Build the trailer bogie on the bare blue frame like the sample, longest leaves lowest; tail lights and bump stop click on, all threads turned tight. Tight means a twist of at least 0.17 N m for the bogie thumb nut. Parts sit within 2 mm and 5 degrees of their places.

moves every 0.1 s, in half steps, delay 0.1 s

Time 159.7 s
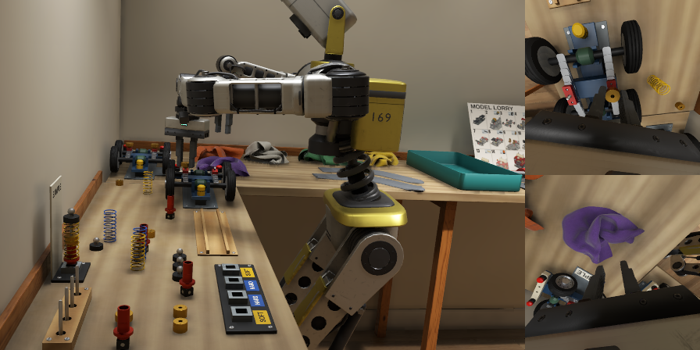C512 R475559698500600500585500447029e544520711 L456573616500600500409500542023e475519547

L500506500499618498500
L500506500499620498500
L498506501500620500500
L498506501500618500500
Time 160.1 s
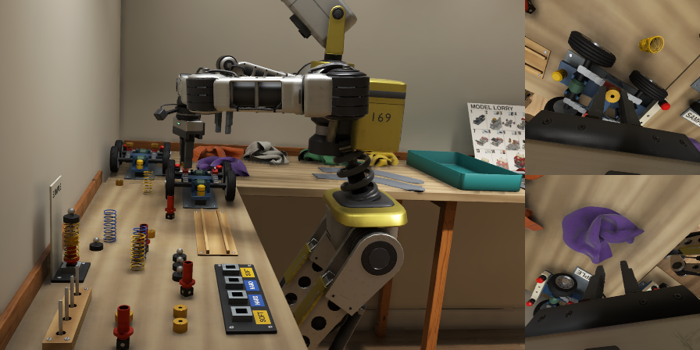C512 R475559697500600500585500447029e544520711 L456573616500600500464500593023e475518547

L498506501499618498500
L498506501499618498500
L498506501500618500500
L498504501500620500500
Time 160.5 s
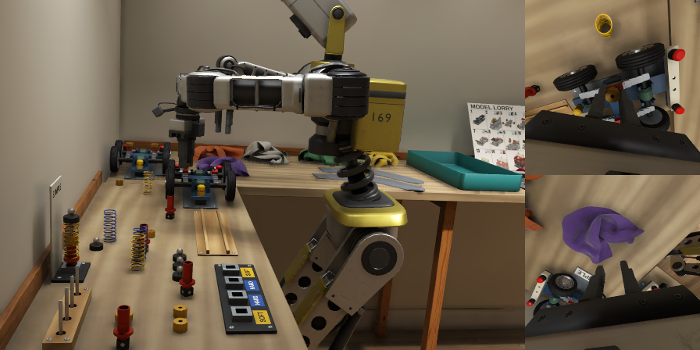C512 R475559697500600500585500447029e544520711 L456573616500600500558500582023e475517547

L498504501500612500500
L498504501500570500500
L498504501500526500500
hold
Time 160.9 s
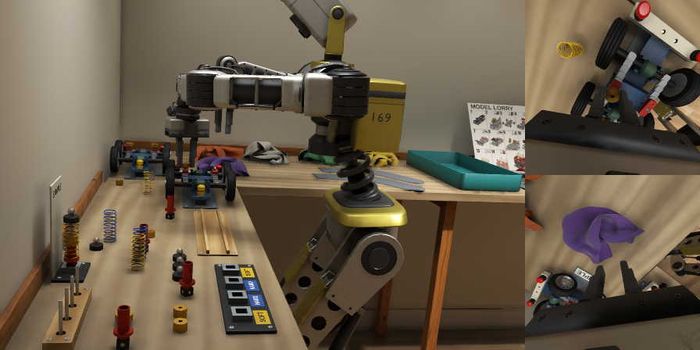C512 R475559698500600500585500447029e544520711 L456573616500600500591500541023e475516547

hold
L498504501500450500510
L498504501500400500507
L498504501500382500500e502512499
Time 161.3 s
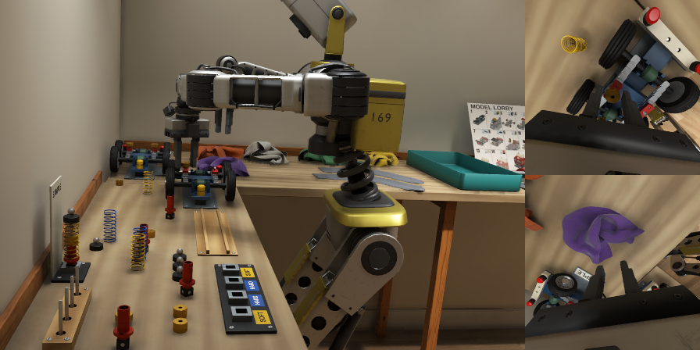C512 R475559698500600500585500447029e544520711 L456574616500600499578500562033e475516547

L500500500500382500500
L501500502500380500500
L500500500501380502500
L500500500501380502500
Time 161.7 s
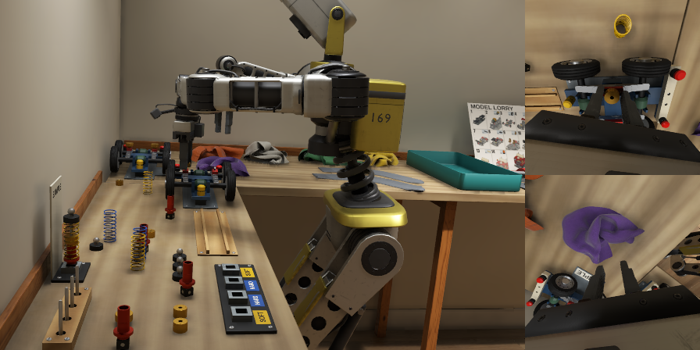C512 R475559698500600500585500447029e544520711 L456574616500600500500500600030e475518547

L500500500500380500500
L500500500500380500500
L500500500500382500500
L500500500500382500500
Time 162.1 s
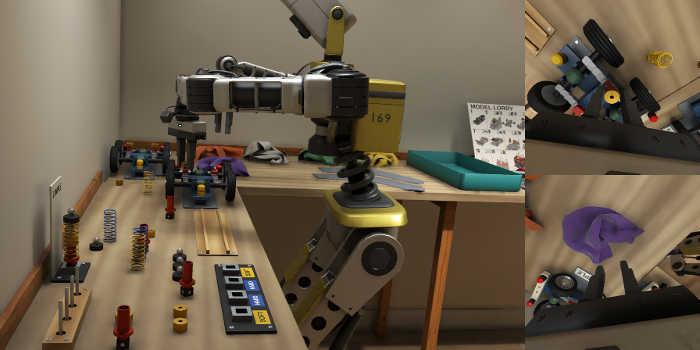C512 R475559698500600500585500447029e544520711 L456574616500600500422500562030e475518547

L500500500500380500500
L500500500498380501500e501508502
L500500500498380501500
L500500500500380500500
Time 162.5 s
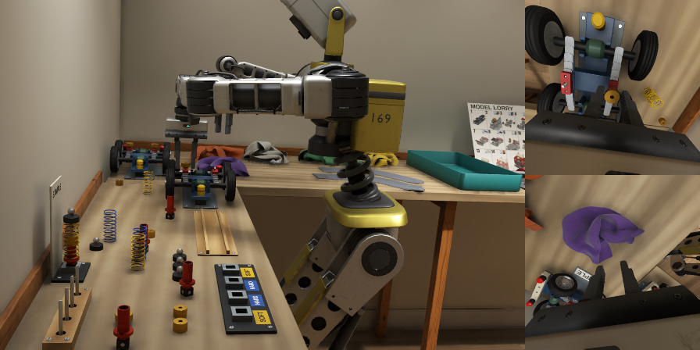C512 R475560698500600500585500447029e544520711 L456574616500600499402500478030e475519547

L500500500501380502500
L500500500501380502500
L500500500500380500500e501510502
L500500500500380500500
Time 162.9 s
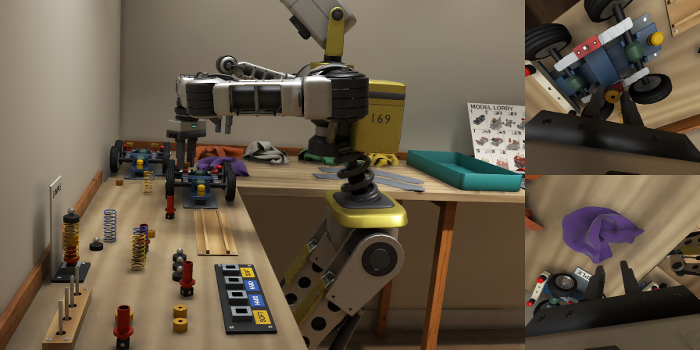C512 R475559698500600500585500447029e544520711 L456574616500600500467500406030e475521547

L500500500500380500500
L502500499500382500500
L500500500500382500500
L500500500498380501500
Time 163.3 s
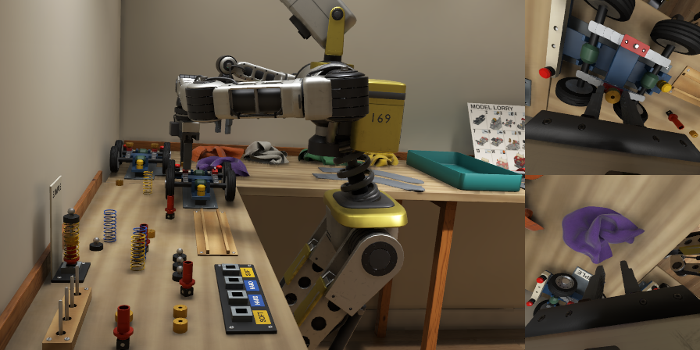C512 R475559698500600500585500447029e544520711 L456574616500600500543500410030e475522547

L500500500498380501500e504514502
L500500500500380500500
L500502500500388500500
L500502500500430500500
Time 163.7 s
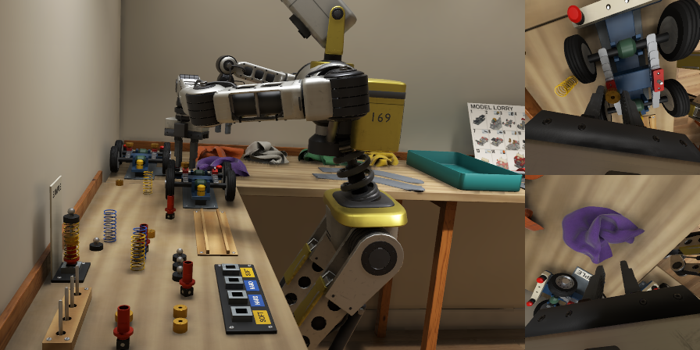C512 R475559698500600500585500447029e544520711 L456574616500600500597500477030e476524547

hold
L500500500500496500500
hold
hold
L500498500500550500469
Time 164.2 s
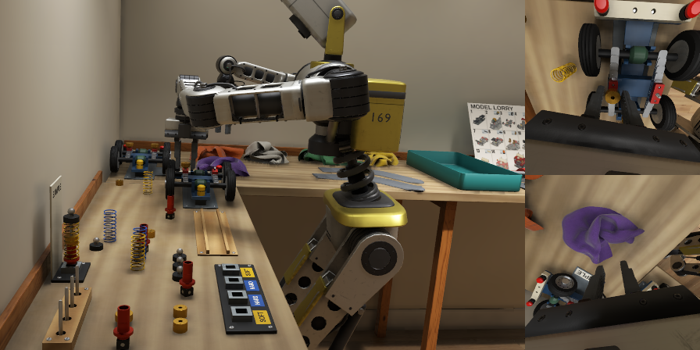C512 R475560698500600500585500447029e544520711 L456574616500600499600500498030e476525547

L500498500500600500500
L500500500500618500500
L500500500500620500500
L500500500500620500500
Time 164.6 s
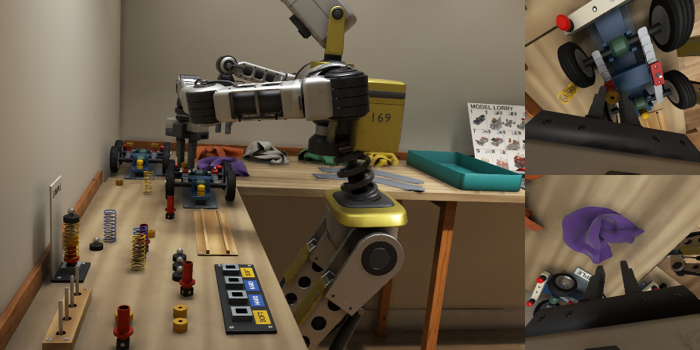C512 R475559698500600500585500447029e544520711 L456574616500600499582500443023e475523547

L498500501500620500500
L498500501499620498500
L498500501499620498500
L498500501500620500500
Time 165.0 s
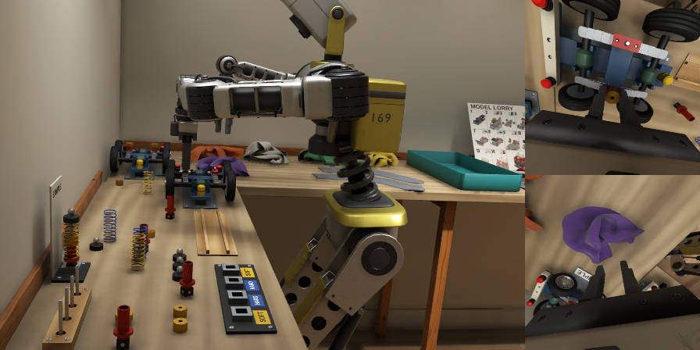C512 R475559697500600500585500447029e544520711 L456574616500600500506500400023e475521547

L498500501500620500500
L498500501500620500500
L498498501500620500500e500500500
L498498501500620500500
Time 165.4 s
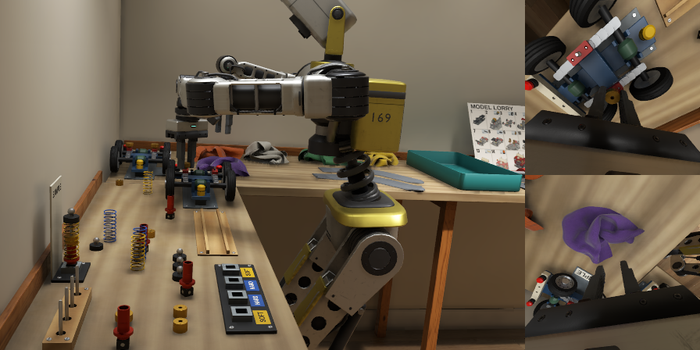C512 R475559698500600500585500447029e544520711 L456574616500600500419500442023e475520547

L498498501500620500500
L498498501499620498500
L498498501499620498500
L500498503502620499500
